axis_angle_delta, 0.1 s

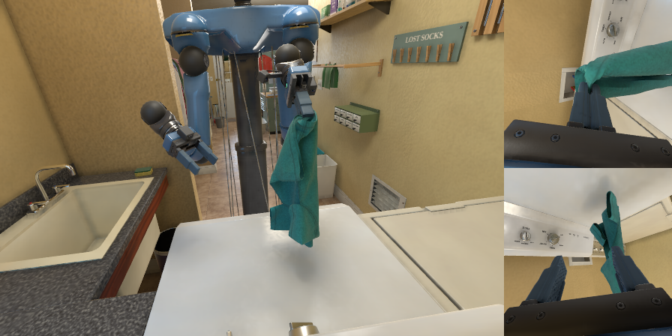R 483 -188 1229, 49 62 -62, -78 62 0, 66. L 570 82 1361, 82 0 -57, -57 0 -82, 4. Base. Camera 1113 -103 1478, -91 7 -40, 11 99 -7

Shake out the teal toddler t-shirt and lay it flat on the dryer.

right position: 0.0 0.0 0.0
left position: 0.0 0.0 0.0; rotation: -0.88 0.44 0.19 0.1; gripper: 0.0
base: 0.0 0.0 0.0
